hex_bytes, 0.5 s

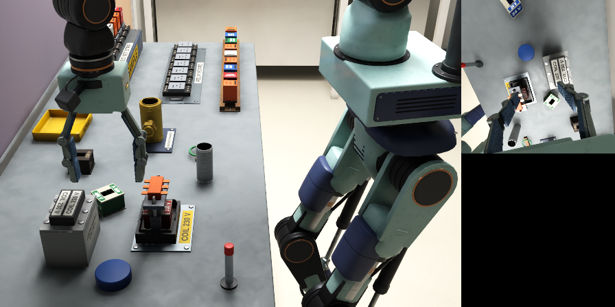R -202 518 813, 1 100 0, -100 1 0, 94. Base. Camera 1451, 0 51 86, 100 0 0

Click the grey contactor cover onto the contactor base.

932B0384F8047F481C523800800800
